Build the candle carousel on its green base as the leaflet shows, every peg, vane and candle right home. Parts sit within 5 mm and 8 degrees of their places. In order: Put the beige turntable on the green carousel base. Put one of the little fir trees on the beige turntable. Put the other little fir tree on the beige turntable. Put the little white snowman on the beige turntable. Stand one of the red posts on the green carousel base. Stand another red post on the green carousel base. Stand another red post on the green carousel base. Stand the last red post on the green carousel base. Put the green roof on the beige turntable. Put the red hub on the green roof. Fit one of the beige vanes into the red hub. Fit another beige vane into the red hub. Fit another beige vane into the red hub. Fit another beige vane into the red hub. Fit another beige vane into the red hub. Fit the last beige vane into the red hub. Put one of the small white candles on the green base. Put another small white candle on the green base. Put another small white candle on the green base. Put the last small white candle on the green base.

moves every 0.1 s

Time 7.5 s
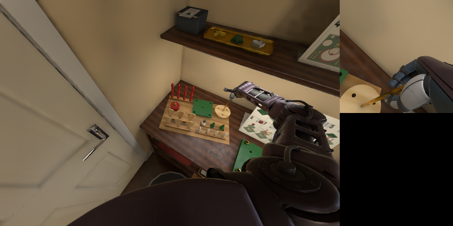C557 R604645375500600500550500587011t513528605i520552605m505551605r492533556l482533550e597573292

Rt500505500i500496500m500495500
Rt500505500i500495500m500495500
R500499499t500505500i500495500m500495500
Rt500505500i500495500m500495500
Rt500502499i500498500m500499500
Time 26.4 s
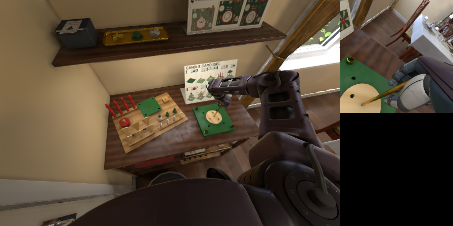C557 R584645361500600500600500505018t513524605i521556606m505554605r492534552l482533547e581558311

Ri499502500r500500502l500500501
Rt500499500i500499500m500499500r500500502l500500501
Rm500499500l500500501
R500495499r500500502l500500501
R500486499r500500501l500500501
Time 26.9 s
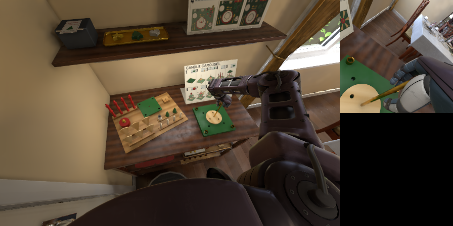C557 R584644361500600500600500505024t513521605i520558605m505558605r492534555l482533549e581558311

R499477499e507485498
R499471499e508480497
R501471495l501500501
R505475490
R514484479
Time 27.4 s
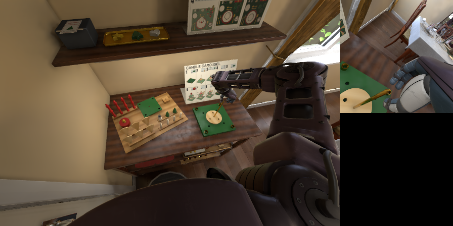C557 R585631359500600500600500505024t513521605i520558605m505558605r492534555l482533550e587550308

R523492468
R528497459
R530499456
R530499456
R528499459
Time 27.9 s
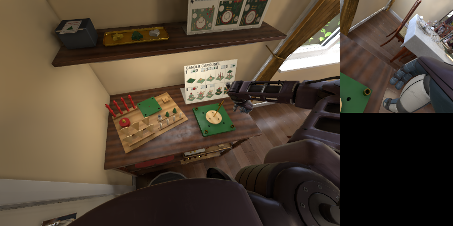C557 R599630340500600500600500505024t513521605i520558605m505558605r492534555l482533550e603548292

R523500465e522498467
R516500474e515497477
R509500485
R504500493
R501500498
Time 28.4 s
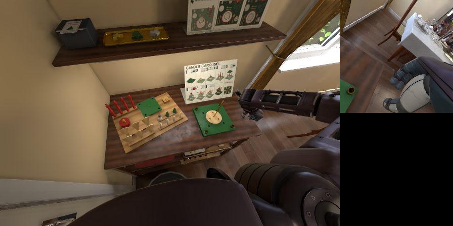C557 R606630330500600500600500505024t513521605i520558605m505558605r492534555l482533550e609548280

hold
hold
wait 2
R499501500
R499505500e500505500
R499511500e500512499
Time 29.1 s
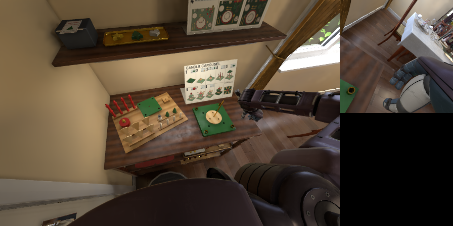C557 R606631330500600500600500505024t513521605i520558605m505558605r492534555l482533550e609548281

R499517499e501518499
R499523499e500521501
R499528500e499523503
R499528500e499525502
R499526500e500525500
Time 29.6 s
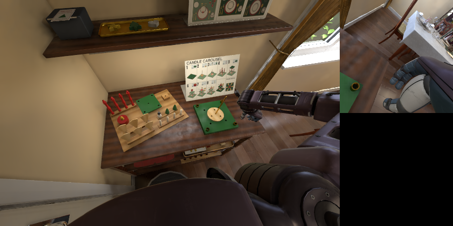C557 R606632330500600500600500505024t513521605i520558605m505558605r492534555l482533550e609548282

R499523500e501525499
R499524499e500525499
R499522499e501524498
R499522499e501523499
R499522500e500523500
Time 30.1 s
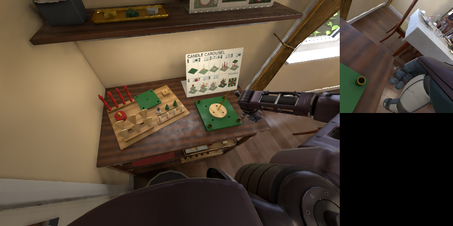C557 R606632330500600500600500505024t513521605i520558605m505558605r492534555l482533550e609548281

R499523500e500524500
R499523500e500524499
R499522500e500524499
R499521499e500522499
R499518499e501519500
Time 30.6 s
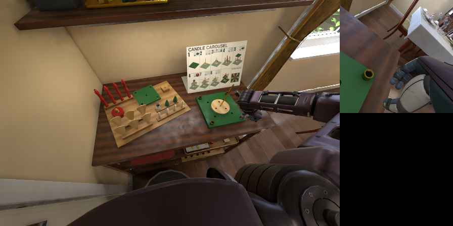C557 R605632330500600500600500505024t513521605i520558605m505558605r492534555l482533550e609549281

R499519499e500519499
R499517500e501520499
R500514500e502520496
R499507500e502513496
Re501505498
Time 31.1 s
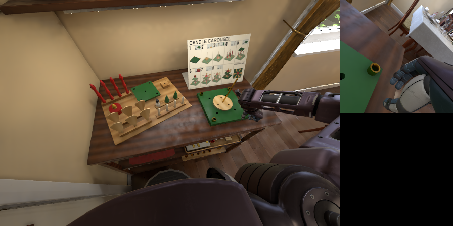C557 R606631330500600500600500505024t513521605i520558605m505558605r492534555l482533550e610549280

hold
hold
hold
R498499500499496501500t500498500i500502500m500502500
R495497502498491503500t500497500i500503500m500503500
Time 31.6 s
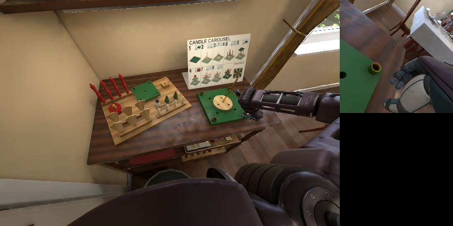C557 R605630330499600499600501508026t513520605i520559605m505559605r492534555l482533550e610548280

R488494505496485505500e503503491
R480491508495481506500i500501500e502502494
R469487513495477507500e499499501
R458484518494473508500e495495509
R449482522494471508500
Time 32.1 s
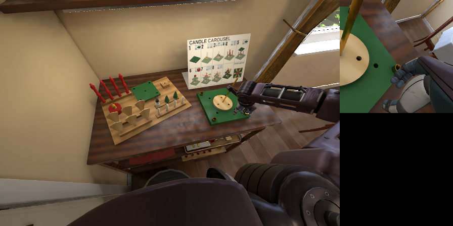C557 R591624336490599488589514544030t513518605i520561605m505561605r492534555l482533550e610548280

R445482524495470508500
R442482527496470508500
R440483527497470507500
R438485528498471506500
R438487528500471505500e472490534
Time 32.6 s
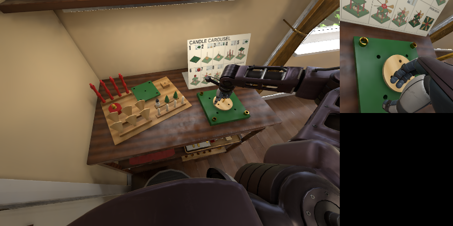C557 R562616350489596476554526580030t513518605i520561605m505561605r492534555l482533550e601543294

R437489529501471504500e467490535
R437491529503471503500e465493533
R438495529506472502500e466498529
R439498530508472502500e463501528
R441504530510472502500e465505524
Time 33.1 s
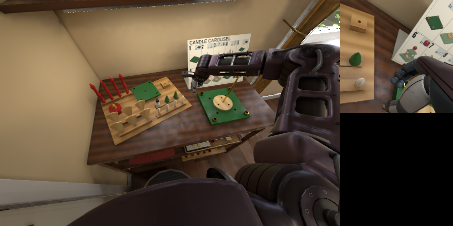C557 R532613365497598479508521597030t513518605i520561605m505561605r492534555l482533550e584540310

R444509529513473501500e464510522
R452514526515475501500
R462519521515479501500
R475520514511486501500
R486519508507494500500
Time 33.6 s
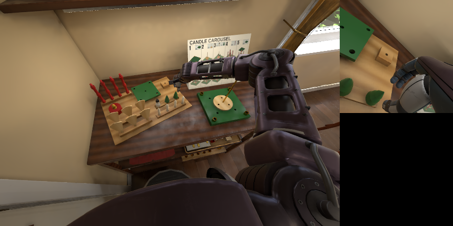C557 R513621376500600499473501596030t513518605i520561605m505561605r492534555l482533550e570547318

R494512504
hold
hold
hold
R500500499500499500500
R500501499
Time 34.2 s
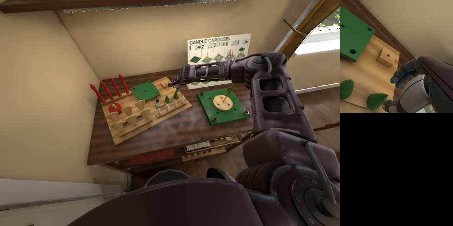C557 R512624377500600501472499596030t513518605i520561605m505561605r492534555l482533550e568550319

R500505499
R500511498
R500516499
R500517499t500506500i500495500m500495500
R500516499
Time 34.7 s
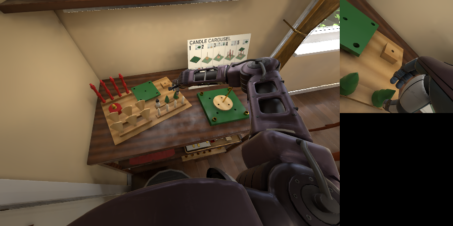C557 R512630377500600500472500596025t513521605i520558605m505558605r492534555l482533550e567554319

R500513499t500506500i500495500m500495500
Rt500505500i500495500m500495500
R499502499t500505500i500495500m500495500
Rt500505500i500494500m500495500
Rt500501500i500498500m500495500
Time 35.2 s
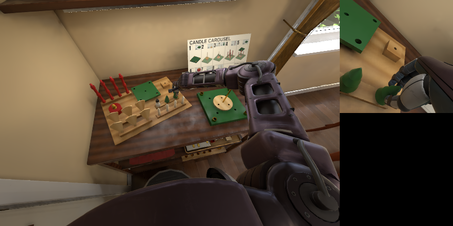C557 R512633377500600501472499596013t513526605i520552606m505551605r492534555l482533550e566556319

Rt500500499i500500499m500495500
Rt500507498i499497499m500499499r500500499l500500499
Rr500500498l500500498
R499499499t500507499m500499499e500497500
R499493499t501505499i500496499m500498499r500500498l500500498e500494501
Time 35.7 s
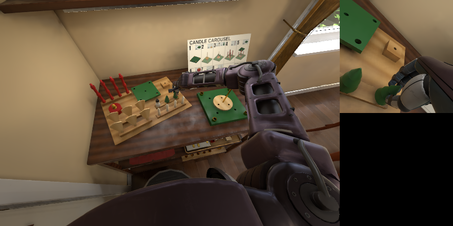C557 R512633377500600501473499596011t512527605i520552606m505551605r492534554l482533548e566556319

R499487499e501490501
R500483499
R500484499
R500489499
hold
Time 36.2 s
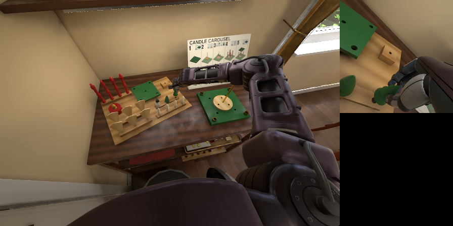C557 R512627377500600501472499596010t512528605i521551606m505550605r492534553l482533547e567551319

hold
hold
R500490501500501500500
R502479504499502501500
R509466513498503501500t502504499i499496499m499500500r500501499
R518459521496503501500
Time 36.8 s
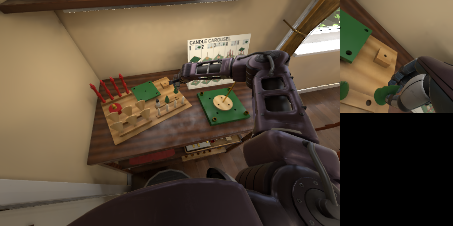C557 R514620379499600499475501597010t512528605i521551606m505550605r492534553l482533547e569548319

R528457530496503501500
R537460534496502501500
R546467532496499501500
R553474528497497502500
R559485518499493502500
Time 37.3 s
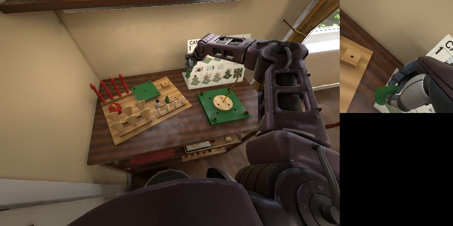C557 R531603393497600492476507597010t513528605i521552606m504550605r492535552l482533547e572543317

R563494508500490501500e518510491
R564503496501486500500e524511487
R562510485502483500500
R558518474503481500500
R553522467504480500500
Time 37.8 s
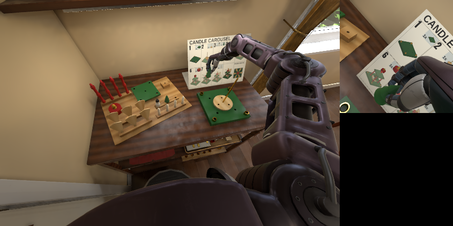C557 R564604392496600493453505588010t513528605i521552606m504550605r492535552l482533547e585550310

R548527461505478501500
R541529459505477501500
R532527463505479500500
R523525469505482500500
R514520479504486500500
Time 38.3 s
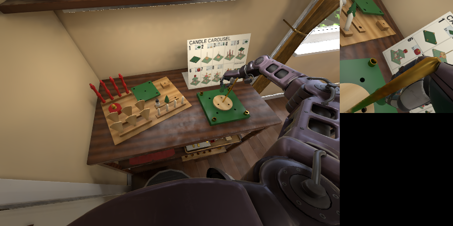C557 R583618374497600500426497567010t513528605i521552606m504550605r492535552l482533547e598558297

R507516487503489500500
R502509494
R500503498500498500500
R499499499
hold
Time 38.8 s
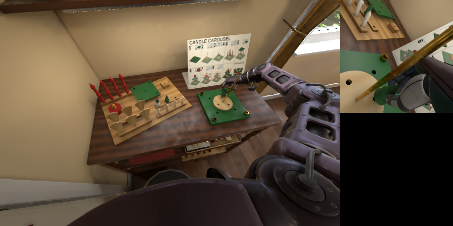C557 R585622371496600502420496559010t513528605i521552606m504550605r492535552l482533547e598561296

hold
R499501499
R498504499
R498506499
R499506499
R499507499
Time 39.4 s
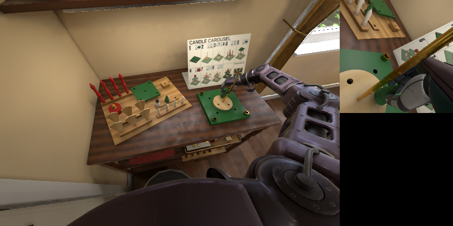C557 R585625371496600502420496559010t513528605i521552606m504550605r492535552l482533547e598562296

R499508499
R499506499
hold
hold
Rt501502500i499497499m501500500
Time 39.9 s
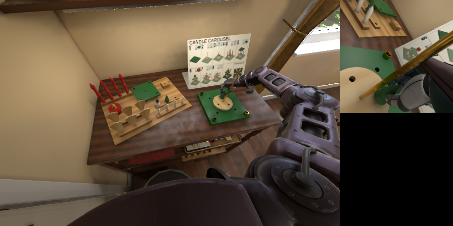C557 R585627371496600502420496559010t513528605i521552606m504550605r492535552l482533547e597563297

Rt500501500i500499500m501500500
Rt500499500i500501500m500501500
Rt500497500i500503500m499504500
Rt500495500i500505500m499506500
Rt500491499i500510499m500509500r500500501l500500501
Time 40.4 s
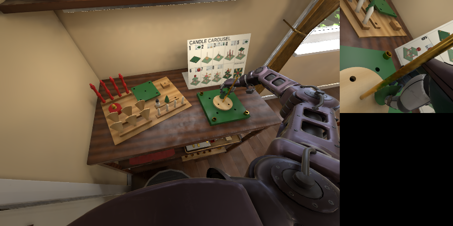C557 R585627371496600502420496559016t512525605i521554606m504553605r492535552l482533547e597563297

Ri500507499r500500502
Rt500496500
Ri499500500m501502500r500500502l500500501
Rl500500501
Rl500500501
Rr500499501l500500501
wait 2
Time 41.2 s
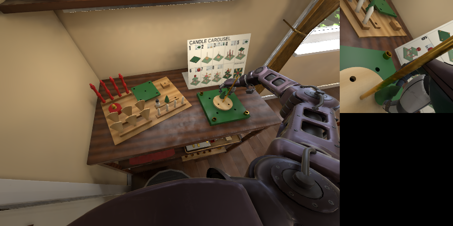C557 R585627371496600502420496559029t512518605i520561605m506560605r492534555l482533550e597563297

R499490499
R499479499e506487497
R499469500e507482497
R496464502499500498500
R483464510496502493500
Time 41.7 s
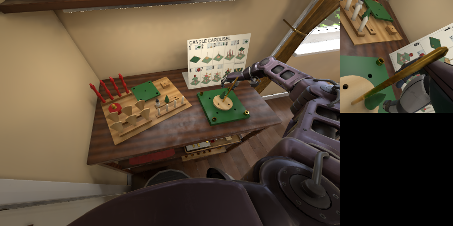C557 R584615372498600501420498560029t512518605i520561605m506560605r492534555l482533550e599557296

R466467516494504489500
R448479516495505489500
R437491510497505492500
R433501503498504496500
R432506498500503499500e483495516
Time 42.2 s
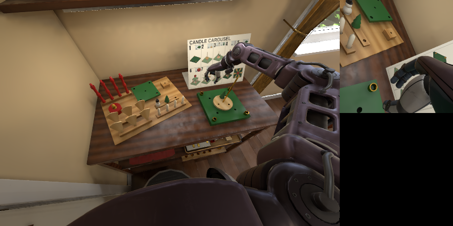C557 R558609377512599494425513565029t512518605i520561605m506560605r492534555l482533550e592551304

R433509495501502501500
R434510492501502502500
R434512490501502503500
R434513489502502503500
R436515488503502504500e476504515
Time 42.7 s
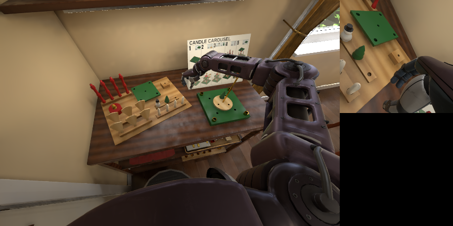C557 R525615374509600496427509568029t512518605i520561605m506560605r492534555l482533550e582552311

R437516488503502505500e472505516
R440516487503502505500
R447515488503501505500
R461514490502501504500
R474511493502501503500
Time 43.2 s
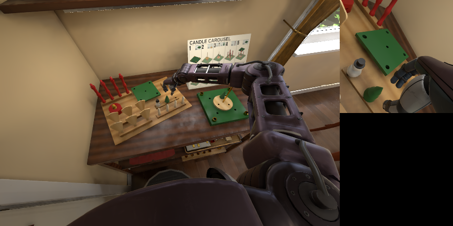C557 R500623369501600500428501570029t512518605i520561605m506560605r492534555l482533550e570556318

R487506496
R495502498
hold
hold
R499505499
R499511499
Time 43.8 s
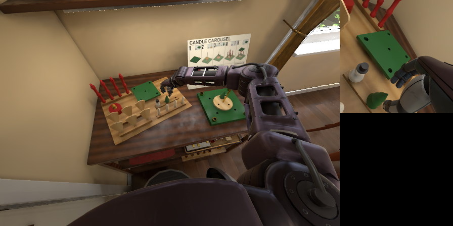C557 R498625369500600501428499570029t512518605i520561605m506560605r492534555l482533550e568558318

R499516499
R500518499t500506500i500496500m500496500
R500517499
R500513499500500500500t500506500i500496500m500496500
R499507499t500505500i500496500m500496500
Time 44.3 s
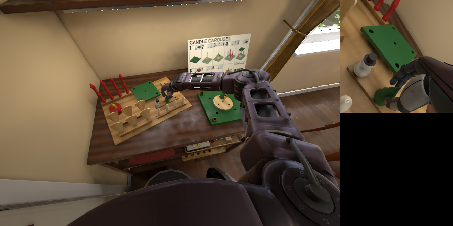C557 R498633369500600501428500570019t512524605i520556605m506556605r492534555l482533550e566562318

Rt500505499i500496500m500496500
Rt500505500i500496500m500496500
Rt501500500m500496500
Rt500499500i500501500m500496500
Ri500501500
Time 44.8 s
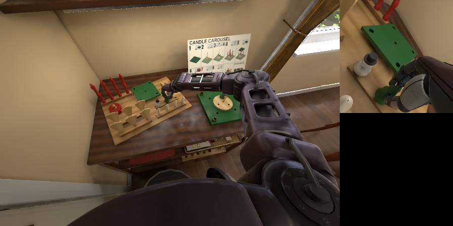C557 R498633369500600501428500570014t512525605i520554605m506551605r492534555l482533550e566563318

Rt500507498i500498499m500500499r500500499
R499498498r500500498l501500499
R499493498l501500498
R500487499t501504500m500498500r500500498e503490501
R500483500i499497500m500499500l500500498
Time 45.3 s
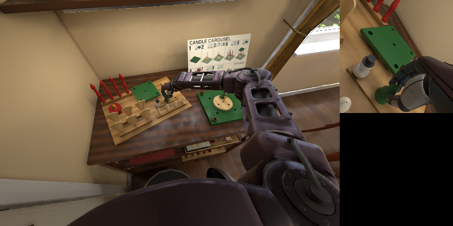C557 R498630369500600501428500570011t512529604i520554605m506551605r492534553l483533548e566561318

R499483499r500501498
R499489499
hold
hold
hold
R501489498501503504500
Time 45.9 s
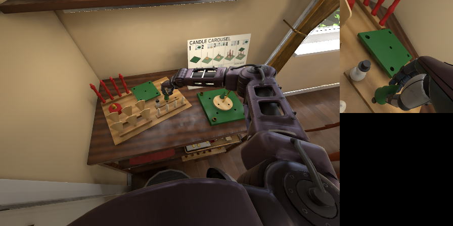C557 R498627369500600501428500570011t512528605i520553606m506551605r492534552l482533547e567558318

R505478496502506508500
R516468491505511513500
R527465486506515517500
R540467480507518520500
R550472477507521521500
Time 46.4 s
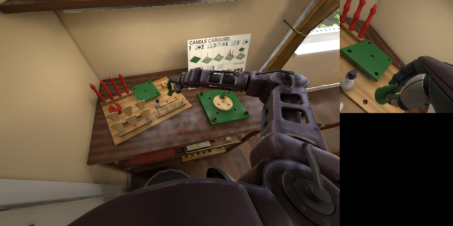C557 R507613364479597511446479582011t512528605i520553606m506551605r492534552l482533547e586559308

R558480474506523520500
R563486474505524519500
R565492475503524516500
R566496477501525513500
R567500480498525509500
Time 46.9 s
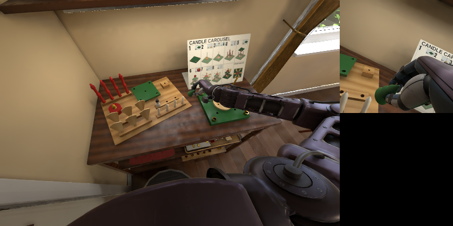C557 R537606353460586531491463592011t512528605i520553606m506551605r492534552l482533547e609559280

R567504483496525506500
R566507488492526502500
R565509493488527498500
R562512500484526494500
R556514505482524491500
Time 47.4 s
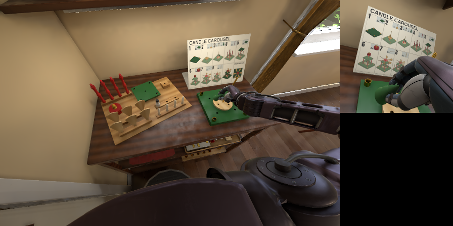C557 R570609348473590534533476591011t512528605i520553606m506551605r492534552l482533547e615547266

R548516510480522489500
R539516513479520488500
R529517516480516488500
R521517516483511490500
R514518514489506494500e490515522
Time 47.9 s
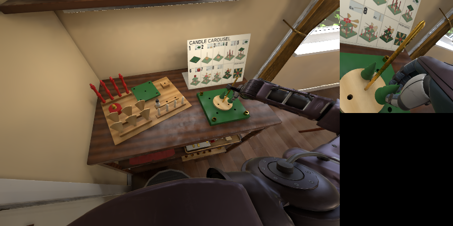C557 R590618354497600508558496582011t512528605i520553606m506551605r492534552l482533547e611555275

R508517511
R503511506
hold
R499500500
hold
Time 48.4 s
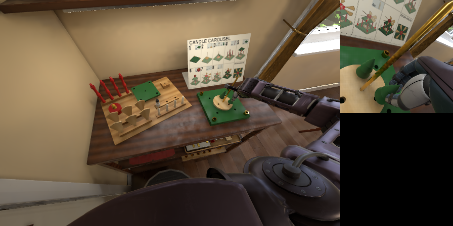C557 R593622356499600504559498581011t512528605i520553606m506551605r492534552l482533547e610557279

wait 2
R499501499
R498503499
R498506499
R499507499
R499508499
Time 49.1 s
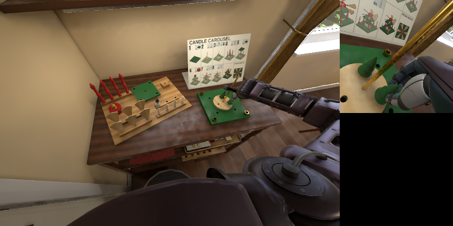C557 R592624356499600504559498581011t512528605i520553606m506551605r492534552l482533547e609558279

R499508499
R499506500
hold
hold
hold
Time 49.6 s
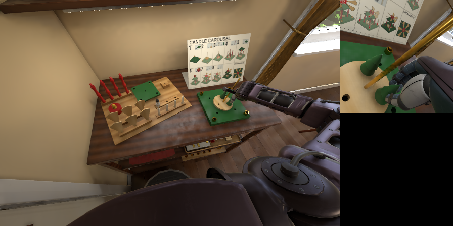C557 R592627356499600504559498581011t512528605i520553606m506551605r492534552l482533547e609559280

R500499500500496500500
R501499502500491500500
R502500504500483500500
R503500507500477500500
R503500508500474500500
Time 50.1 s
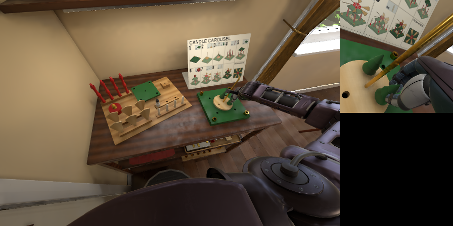C557 R593627358498600503541498591011t512528605i519553606m506551605r492534552l482533547e610557278

R502500508500473500500
R501499508500473500500
R500499509501473500500
R499500509501473500500
R499500509500472500500
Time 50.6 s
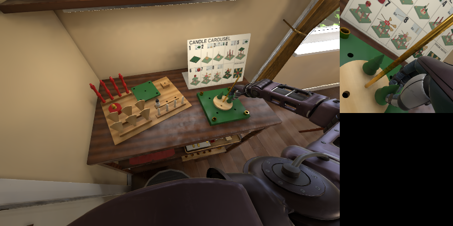C557 R594627362497600502497498600011t512528605i519553606m506551605r492534552l482533547e610557278

R498499509500472500500
R496499509501473500500t500503499i500497499
R495499508501473500500
R494499507500472500500
R493499507500472500500
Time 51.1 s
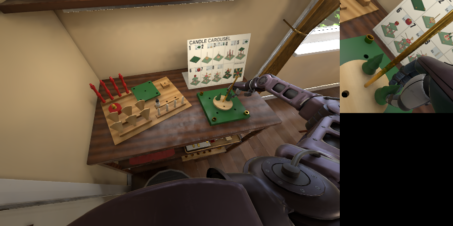C557 R593627366496600501456498590011t512528605i520553605m506551605r492534552l482533547e606562284

R493499507500472500500
R493499507501473500500
R492500506500473500500
R493500504500477500500
R493499502500481499500
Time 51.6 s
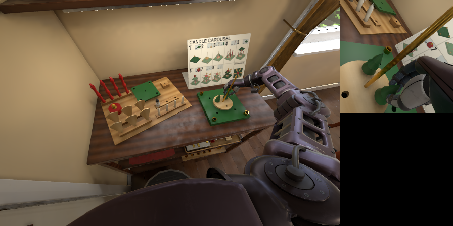C557 R590627370496600499419497558011t512528605i520553605m506551605r492534552l482533547e594568298

R496499500500489499500
hold
hold
R499499499
hold
